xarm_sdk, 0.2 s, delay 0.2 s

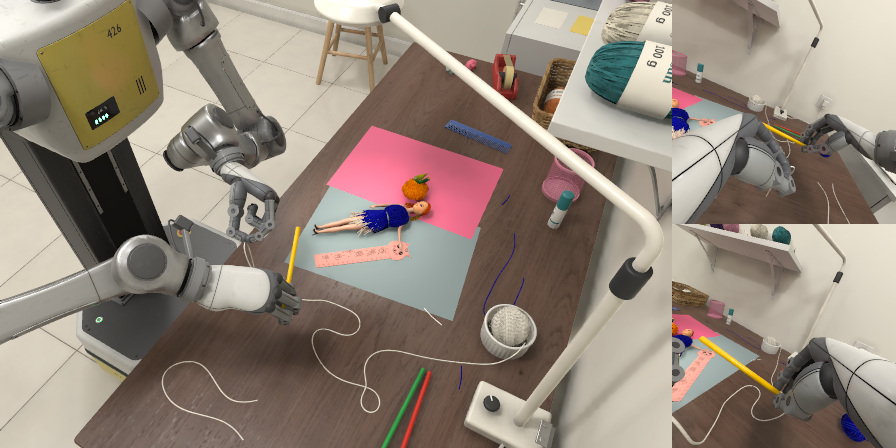R 620 -186 127, 24 34 -91, 92 23 33, 3, tips 17 41 134, 25 60 135, 6 61 135, -11 56 132. L 506 -121 147, 30 -81 -50, -94 -34 0, 0, tips 19 -46 122, 20 -56 122, 7 -48 68, -11 -47 60. Camera 904 -530 833, -31 58 -76, 88 48 0
right.set_servo_cartesian([619.6, -186.2, 127.3, 160.1, -15.1, 109.7])
right.set_gripper_position(25)
right.move_thumb(17.0, 41.1, 134.1)
right.move_index(24.7, 60.1, 135.2)
right.move_middle(6.4, 60.6, 135.1)
right.move_ring(-11.4, 55.6, 131.7)
left.set_servo_cartesian([505.6, -120.5, 147.4, 179.8, -59.9, -69.8])
left.set_gripper_position(0)
left.move_thumb(19.0, -46.4, 121.5)
left.move_index(19.8, -56.0, 122.1)
left.move_middle(7.2, -48.3, 67.6)
left.move_ring(-10.7, -47.0, 60.0)

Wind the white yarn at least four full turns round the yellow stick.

right.set_gripper_position(0)
right.move_thumb(12.0, 55.1, 129.1)
right.move_index(23.7, 51.6, 132.2)
right.move_middle(6.2, 54.8, 132.4)
left.set_servo_cartesian([505.5, -120.6, 147.5, 179.8, -59.9, -69.8])
left.move_thumb(22.0, -69.1, 109.3)
left.move_index(24.6, -35.4, 108.2)
left.move_middle(7.2, -48.3, 68.0)
left.move_ring(-10.7, -46.4, 60.1)
